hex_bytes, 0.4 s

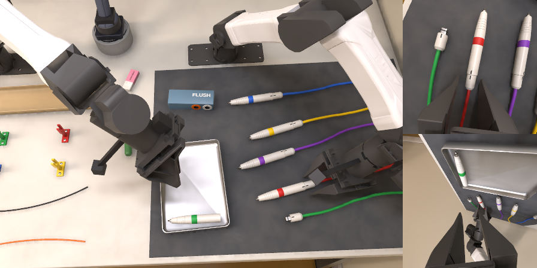R -75 639 225, 70 66 -26, -7 43 90, 30. L 208 744 242, -39 92 -6, -27 -5 96, 38. Camera 758, -3 90 44, 100 4 0

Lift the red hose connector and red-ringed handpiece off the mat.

80C8087FC7F981480F7208018048077F380E806EF0
